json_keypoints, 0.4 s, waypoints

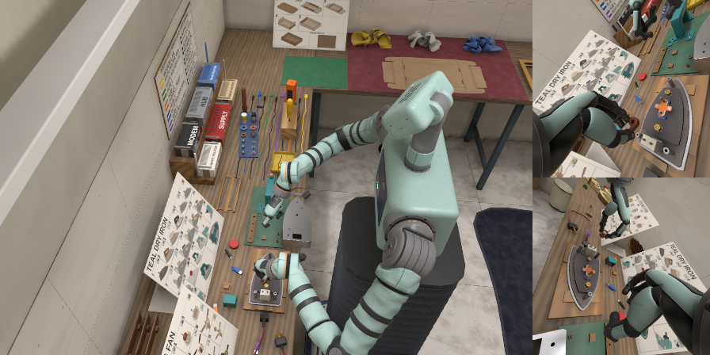R 388 -97 171, 0 0 -100, 63 78 0, 21, tips 13 16 90, 14 63 92, 5 36 62. L 390 112 154, -1 -1 -100, -87 49 0, 10, tips 13 -27 104, 20 -50 105, 6 -49 106. Base. Camera 275 881 1487, 9 -67 -74, -99 -12 -1
{"right": {"points": [387.2, -96.7, 291.2, 374.6, -112.8, 171.2, 400.7, -80.7, 171.3], "thumb": [13.3, 15.8, 90.3], "index": [13.6, 63.2, 91.9], "middle": [5.4, 36.2, 62.0]}, "left": {"points": [391.3, 113.4, 274.1, 376.9, 119.4, 154.1, 403.1, 104.8, 154.0], "thumb": [12.7, -26.9, 104.5], "index": [20.1, -49.7, 105.0], "middle": [6.0, -49.4, 105.6]}, "base": [0.0, 0.0, 0.000]}

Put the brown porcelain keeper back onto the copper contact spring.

{"right": {"points": [387.6, -98.5, 291.4, 374.4, -114.7, 171.4, 400.3, -82.5, 171.3], "thumb": [13.0, 15.6, 90.4], "middle": [5.5, 36.4, 61.6]}, "left": {"points": [393.7, 67.1, 237.0, 383.1, 66.6, 117.1, 402.6, 62.1, 117.0], "thumb": [13.5, -45.8, 97.5], "index": [18.6, -41.3, 102.0], "middle": [5.0, -39.7, 101.2]}, "base": [0.0, -0.1, 0.000]}
